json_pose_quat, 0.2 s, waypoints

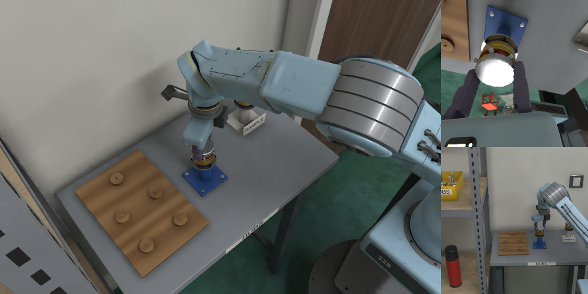R 323 -467 129, 1 0 -100, -87 -50 -1, 48. Camera 650 -51 805, -39 -45 -80, -75 66 0
{"arm": {"position": [0.323, -0.467, 0.129], "rotation": [0.001, -0.865, 0.501, -0.004], "gripper": 0.048}}

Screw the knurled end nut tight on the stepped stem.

{"arm": {"position": [0.321, -0.461, 0.129], "rotation": [0.001, -0.785, 0.620, -0.004], "gripper": 0.038}}
